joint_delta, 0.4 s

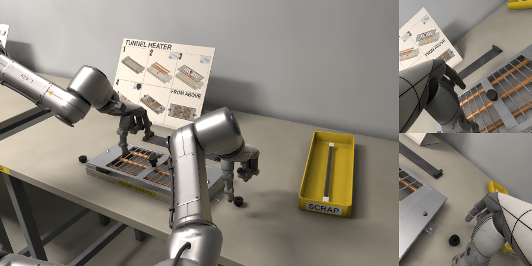R joints 33 86 -16 111 73 -74 36, 614 -509 55, 0 0 -100, 100 -6 0, 49, tips 11 5 134, 17 95 136, 7 47 80, -11 43 72. L joints 129 18 -104 90 90 -60 98, 627 -199 102, 0 -1 -100, -100 6 -1, 48, tips 11 -6 134, 16 -94 135, 6 -47 80, -11 -43 71. Torso joints 526. Base. Camera -97 -836 605, 76 46 -46, 48 -87 -6

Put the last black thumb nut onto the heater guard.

R499500500500500501499478t503515500i500487500m500500500r500500500 L503631465655450526531480t503485500i500512500m500501500r500500500 B500500500
